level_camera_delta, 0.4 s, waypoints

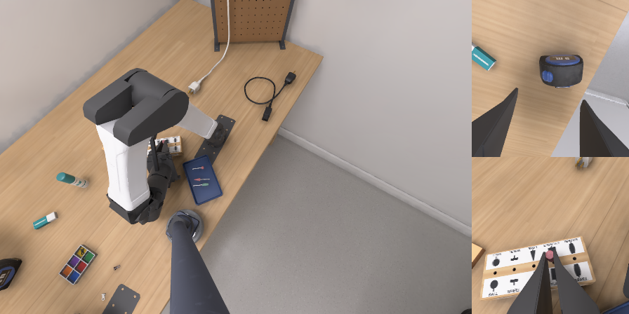R -230 557 263, -12 59 80, 99 -1 15, 9. L -631 506 -86, 0 100 -1, -43 -1 -90, 75. Camera 619, 0 93 36, 100 0 0

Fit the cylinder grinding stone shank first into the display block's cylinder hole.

R500504500500500500496 L500500500
